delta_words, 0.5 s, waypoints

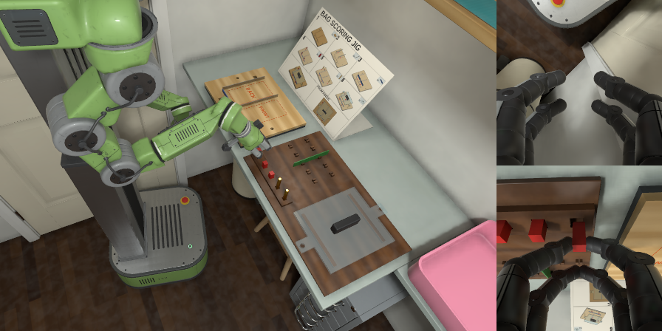R 121 874 703, 50 83 25, -44 0 90, 8, tips 19 -11 146, 18 12 146, -18 5 145, -18 -5 146. L -199 1217 990, -4 99 13, -93 -9 36, 29, tips 18 23 147, 18 -22 147, -18 -22 147, -18 23 147. Base. Camera 1817, 7 81 58, 100 -8 0

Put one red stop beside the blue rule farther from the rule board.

R left 38 up 38 away 68 tipaway 0 close 8t500521489i500470483m500471481r500530480 L right 0t500500500i500500500m500500500r500500500
